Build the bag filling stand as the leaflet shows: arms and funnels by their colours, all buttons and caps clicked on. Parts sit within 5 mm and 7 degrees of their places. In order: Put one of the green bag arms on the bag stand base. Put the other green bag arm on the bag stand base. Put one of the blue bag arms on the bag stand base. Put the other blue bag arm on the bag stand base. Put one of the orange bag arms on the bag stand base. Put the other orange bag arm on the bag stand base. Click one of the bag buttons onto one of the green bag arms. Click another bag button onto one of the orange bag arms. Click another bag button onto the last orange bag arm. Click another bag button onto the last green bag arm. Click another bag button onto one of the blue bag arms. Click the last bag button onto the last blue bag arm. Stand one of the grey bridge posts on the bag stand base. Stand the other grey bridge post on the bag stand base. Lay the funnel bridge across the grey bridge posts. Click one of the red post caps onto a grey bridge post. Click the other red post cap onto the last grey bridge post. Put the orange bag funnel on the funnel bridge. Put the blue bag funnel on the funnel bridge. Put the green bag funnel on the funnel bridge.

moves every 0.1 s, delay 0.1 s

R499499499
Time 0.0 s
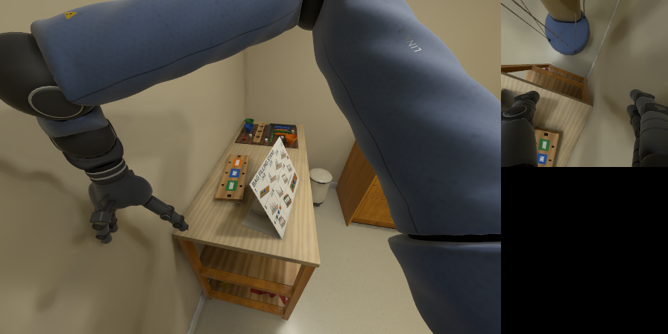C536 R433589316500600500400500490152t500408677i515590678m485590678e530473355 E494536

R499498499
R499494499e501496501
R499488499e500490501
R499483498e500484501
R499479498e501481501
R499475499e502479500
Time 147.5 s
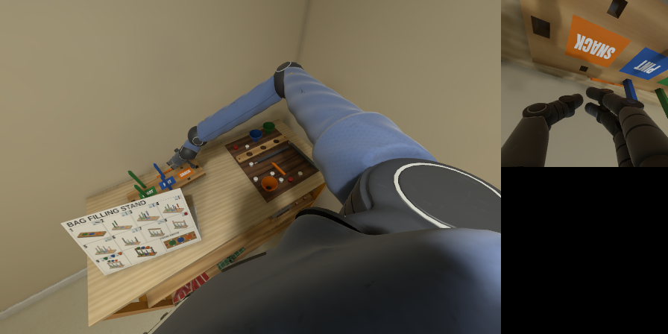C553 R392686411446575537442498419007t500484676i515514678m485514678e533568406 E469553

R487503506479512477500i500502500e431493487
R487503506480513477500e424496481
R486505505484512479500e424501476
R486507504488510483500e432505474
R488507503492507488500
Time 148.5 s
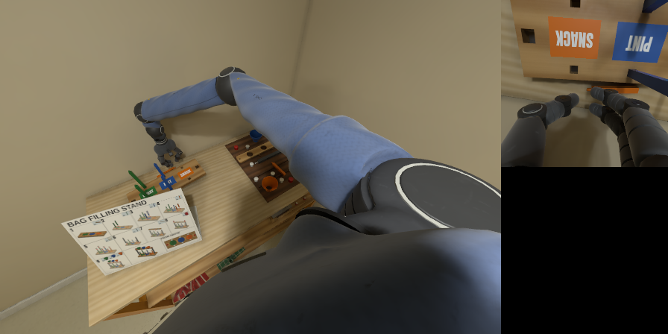C553 R384694416495600507421500439018t500479677i515519678m485519678e487567392 E469553

hold
R499499498
hold
hold
hold
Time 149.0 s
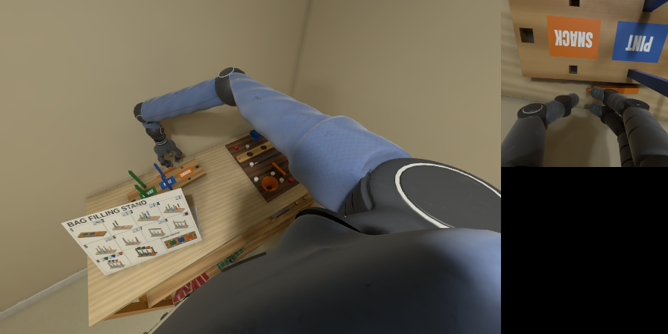C553 R383694416495600507421500439018t500479677i515519678m485519678e487567392 E469553

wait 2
R496504496499500499500
R493511495498500498500
R493515495498500498500
R495514496
R498513497
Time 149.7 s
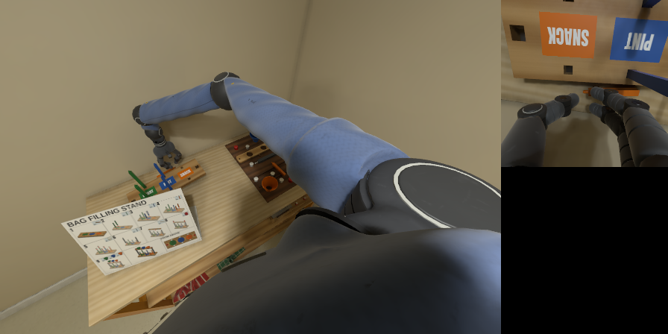C553 R381698415497600504421500439018t500479677i515519678m485519678e482570389 E469553

R500511498500500500500
R501506499
hold
hold
hold
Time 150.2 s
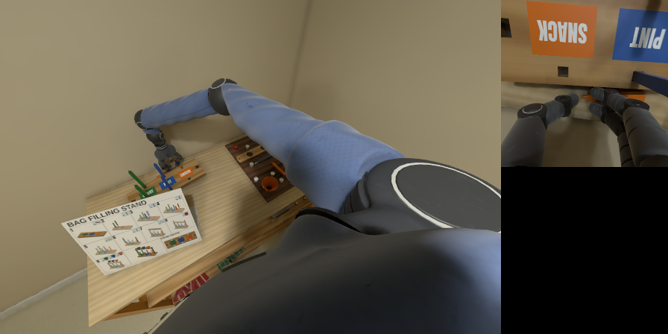C553 R381703414497600504421500439018t500479677i515519678m485519678e480574387 E469553

R500499498
R500500498
hold
R500500499
R503500501
R508501504
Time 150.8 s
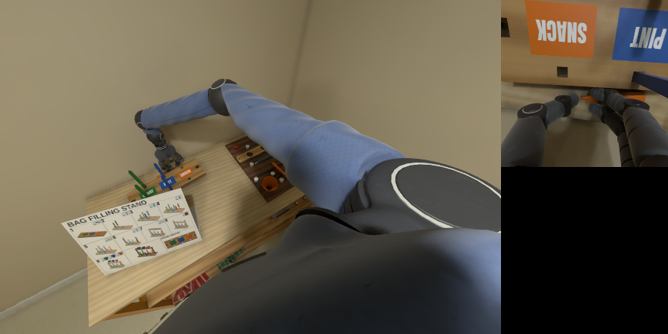C553 R381704415497600504421500439017t500479677i515519678m485519678e480574387 E469553

R512501507501500501500
R513500508
R514500510
R513500509501500500500
R513500509
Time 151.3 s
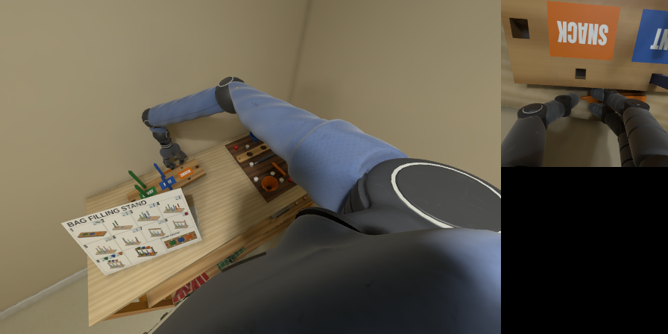C553 R387704419496600505421500439018t500479677i515519678m485519678e486574391 E469553

R512500508501500500500
R510500506m500500501
hold
R502500500500500500500
hold
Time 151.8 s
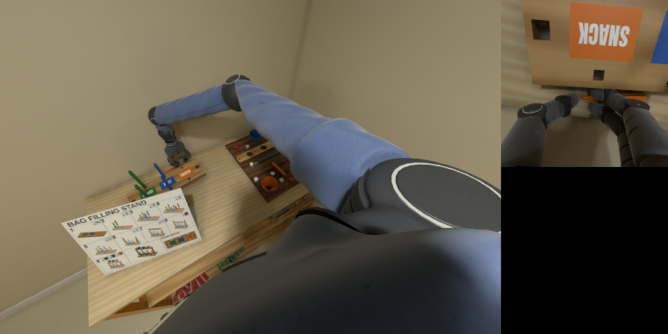C553 R391704422495600506421500439018t500479677i515519678m485519678e491573393 E469553

hold
hold
Ri500501500
Rm500501500
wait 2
R503500501
R510500506501500500500
R516500511
R520500514501500500500i500499500
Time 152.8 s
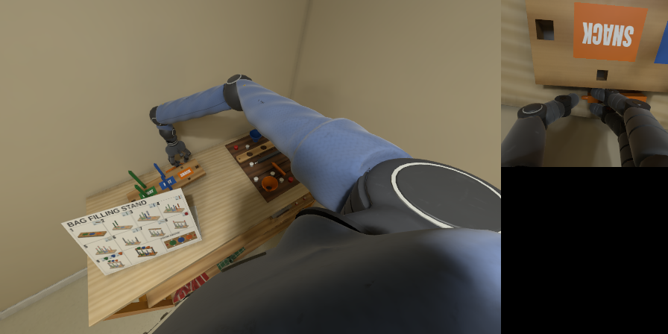C553 R393704424495600506421500439018t500479677i515520678m485520678e494573394 E469553

R520500514
R519500513501500500500
R519500514502500500500
R520500514
R520500514501500500500
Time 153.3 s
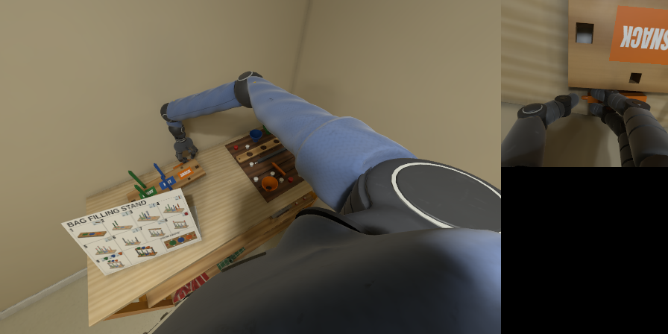C553 R403704431494600508421500439018t500479677i515520678m485520678e503573398 E469553

R519500514501500501500
R519500514501501501500
R519499513501502500500i500499500m500499501
R516499510501503500500
R512500506501506500500m500499500
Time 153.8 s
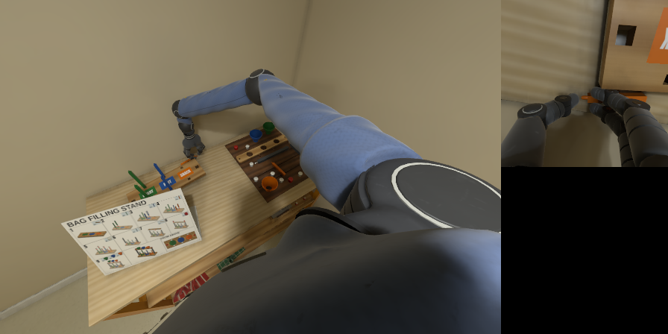C553 R413704439493599509420500440018t500479677i515520678m485520678e512572401 E469553

R509500503501508500500
R508500502500508499500
R509500502500508499500
R509500502500509500500
R509500502500509500500
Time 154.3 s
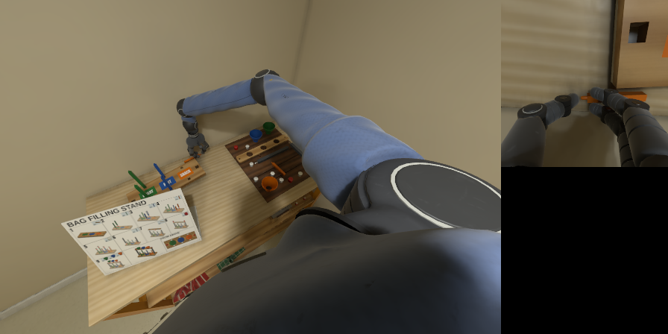C553 R419704442494599510413500451017t500479677i515519678m485519678e518573402 E469553

R508500502500508499500
R508500501500508499500i500501500
R509500501500509499500
R510500501500509499500
R509499501500509500500
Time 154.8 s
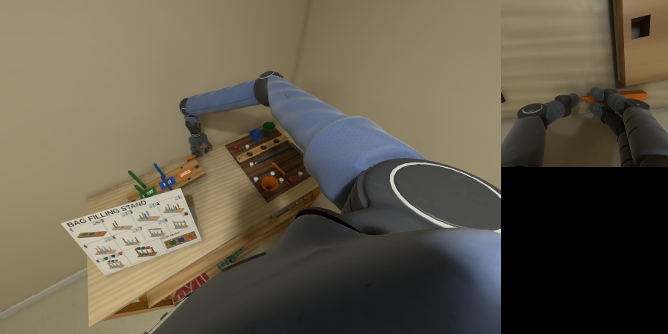C553 R422704443496599511407500464017t500479677i515519678m485520678e520574402 E469553

R509500500500508500500
R509500500499508499500
R509500499499508499500i500502501
R508500499499509499500
R509500499499509499500
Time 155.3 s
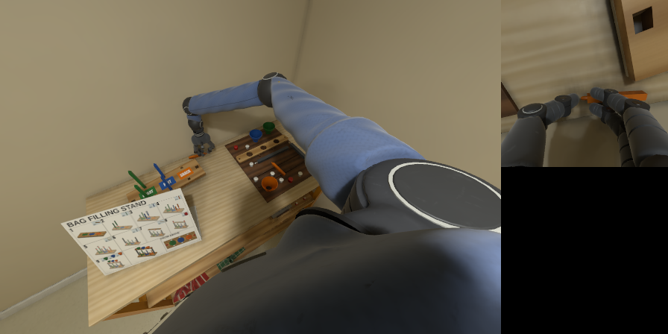C553 R427704444498599510402500478018t500479677i515519678m485520678e523576402 E469553

R509500499499508499500m500499499
R510500499499508499500
R509500498499508500500
R508499498499508500500
R509499498499509499500
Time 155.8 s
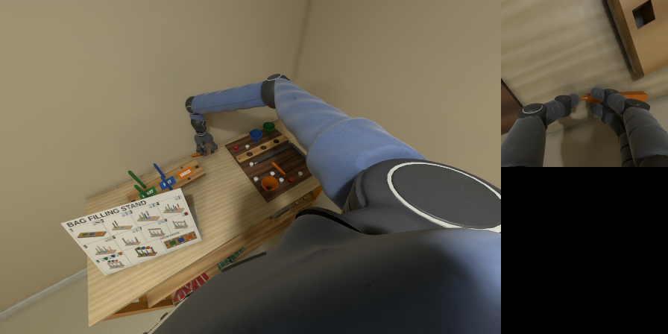C553 R432704443499600508400500495018t500479677i515519678m485520678e527577403 E469553

R509500498498509499500
R509500497498508500500
R509500497499508500500
R509500497499508499500m500498501
R508500496499508499500
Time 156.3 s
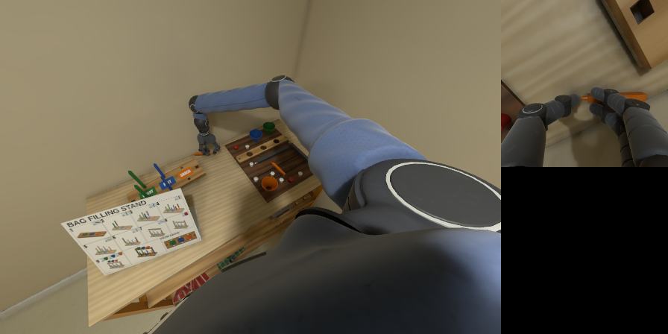C553 R436704443500600506400500509018t500479677i515520678m485520677e530579403 E469553

R508500496500509500500
R509500496500509500500
R509500495500508499500
R511500494500507499500i500501501m500499500
R513500493500506500500
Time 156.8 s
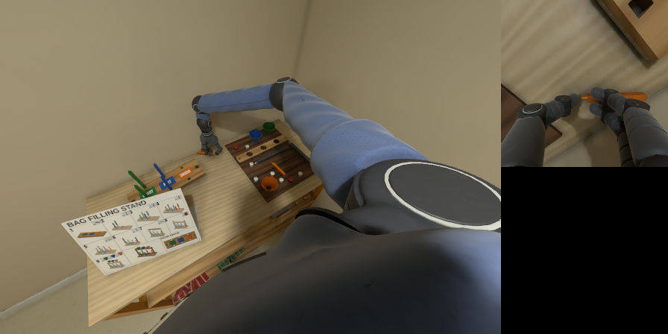C553 R440704441501600506403500524018t500479677i515520678m485519678e534580403 E469553

R518500493500504500500
R522500493
R523500491
R523500491
R523500491
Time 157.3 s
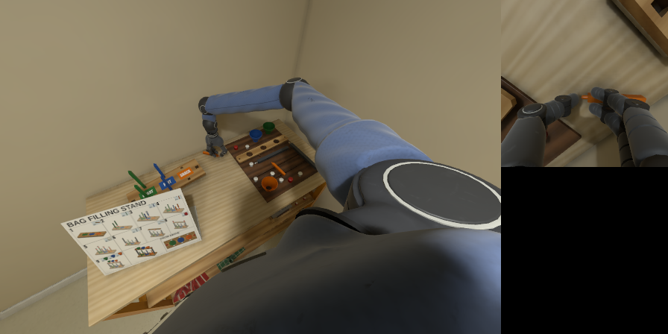C553 R450704438501600506404500530018t500479677i515520679m485519678e545581403 E469553

R524500492
R523500492i500500499
R521500492m500500499
R515499494i500499499
R507499497m500501500
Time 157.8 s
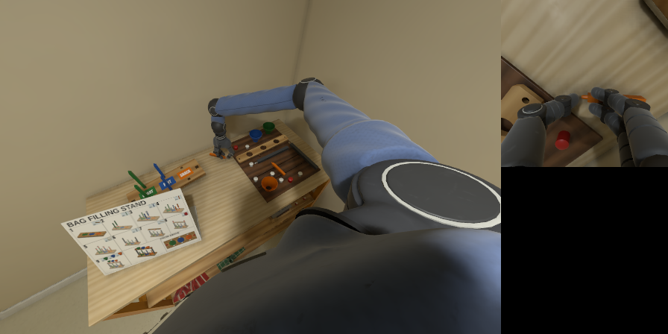C553 R462704434501600506404500529018t500479677i515520678m485518678e559580403 E469553

hold
hold
Rm500502501
hold
hold
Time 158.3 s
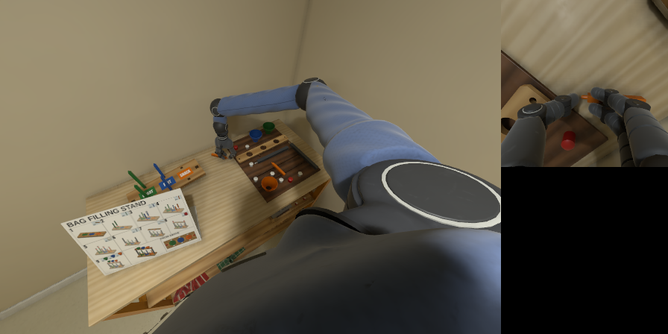C553 R463704434502600506404500529017t500479677i515520678m485519677e559580403 E469553

R500486499500499500500i500499501m500502501
R499475499500496500500e499480505
R496473500499485499500e494470507
R493478500499473499500m500499500e492474506
R491483500499466500500e493483504
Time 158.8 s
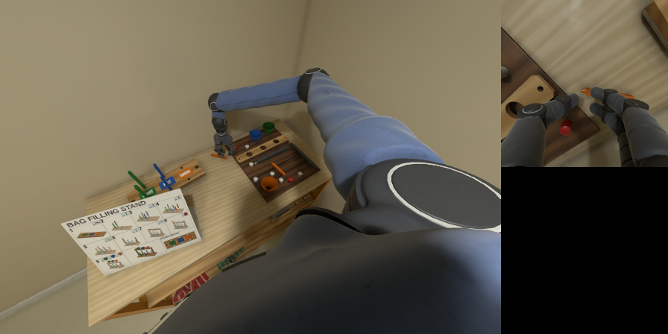C553 R461695434501600505400500508018t500479677i515519679m485520678e558570405 E469553

R492487501499462500500e493486503
R493490502499460500500
R493492502499459500500
R492492502500459500500
R491493501500459501500
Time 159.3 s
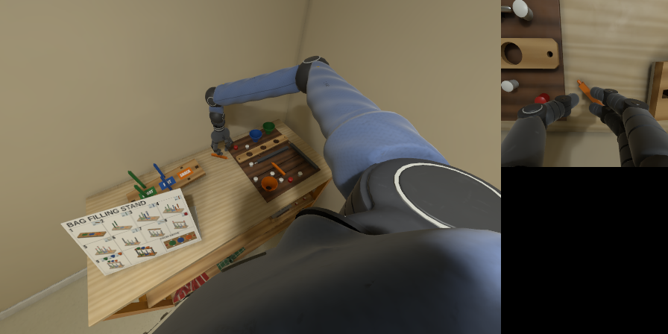C553 R458690436498600503416500445017t500479677i515519679m485519678e556564406 E469553

R488493501500461501500
R486495502501462501500
R488504502501470501500
R493515502501481501500
R496518500500491500500
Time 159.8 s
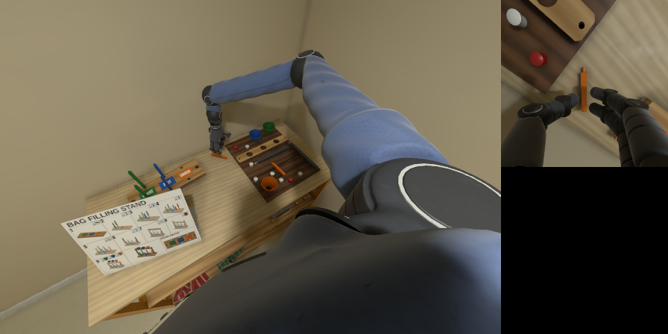C553 R452691437496600501465500406017t500479677i515519679m485519678e551560407 E469553

R498514499500497500500
R499508498
R501503497
R501500498
hold
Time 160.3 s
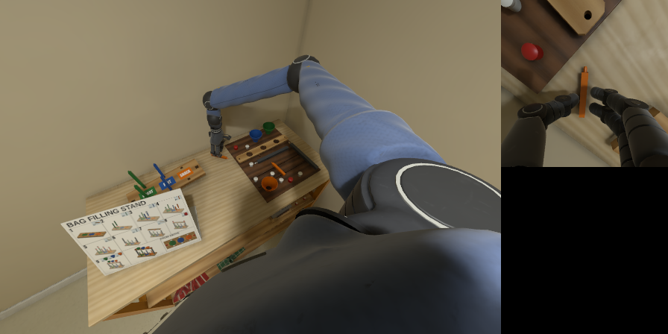C553 R452697437496600501470499405017t500479677i515519679m485519678e548564407 E469553

hold
hold
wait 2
R499505500501500500500
R498513501502500501500
R499517500
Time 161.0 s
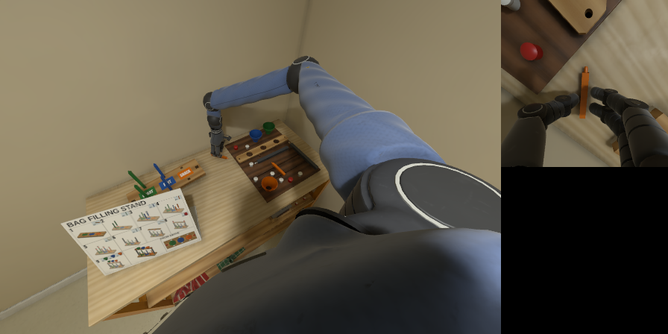C553 R451699438495600502470500405017t500479677i515519679m485519678e548564407 E469553

R500514499
R500508498501501500500
hold
hold
hold
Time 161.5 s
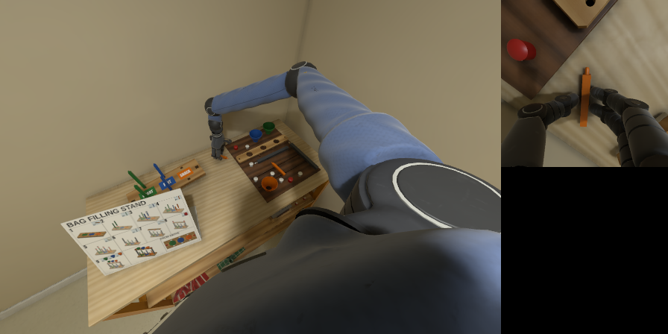C553 R451704438495600503469501405017t500479677i515519679m485519678e548568406 E469553

R499499499
R499501499500499500500
R499502499
R499502499
R500501498
R500498498i500501500
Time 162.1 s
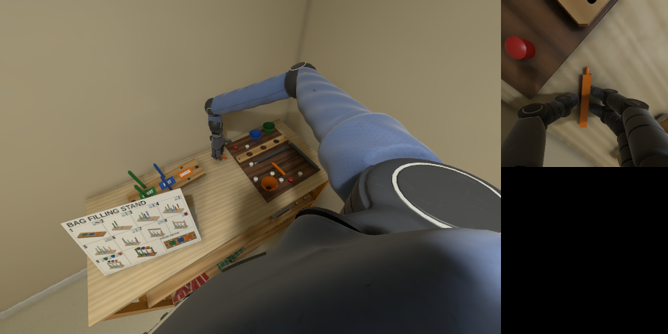C553 R451705438495600503470501405017t500479677i515519678m485519678e547569406 E469553

Ri500501500
hold
hold
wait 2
Rt500506500i500494500m500495500
hold
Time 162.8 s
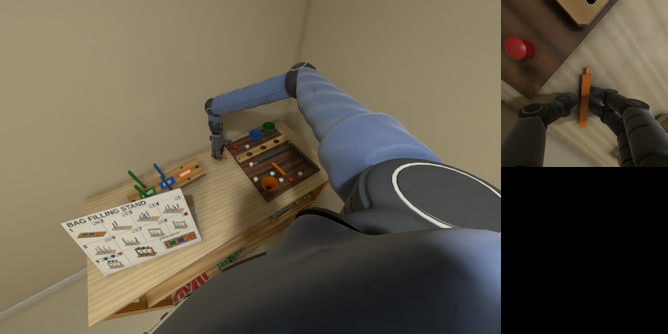C553 R451705438495600503470501405017t500479677i515519678m485519678e547569406 E469553

Rt500506500i500494500m500494500
Rt500502499i500498499m500498499
Rt500509496i500493497m500494497
Rt500515493i500489495m500489495
Rt500518491i500486494m500486494
